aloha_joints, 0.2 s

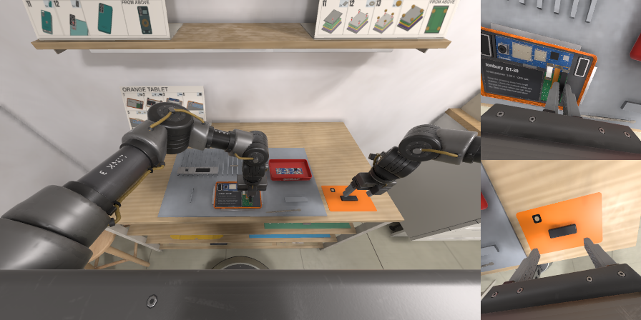R joints 98 66 -124 109 -64 -5 -50, 414 -472 80, 0 0 -100, 1 -100 0, 86. L joints 82 -9 -111 84 -70 -7 4, 435 -43 33, 1 0 -100, 0 -100 0, 9. Torso joints 780. Base. Head 0 52. Camera 125 0 669, 61 0 -79, 0 -100 0
[1.425, -0.152, -1.931, 1.474, -1.226, -0.117, 0.064, 0.08, 1.704, 1.151, -2.163, 1.898, -1.110, -0.095, -0.869, 0.78, 0.780, 0.000, 0.000, 0.000, 0.000, 0.908]

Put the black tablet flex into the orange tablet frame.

[1.421, -0.153, -1.934, 1.468, -1.222, -0.119, 0.060, 0.07, 1.704, 1.151, -2.163, 1.898, -1.110, -0.095, -0.870, 0.78, 0.780, 0.000, 0.000, 0.000, 0.000, 0.908]
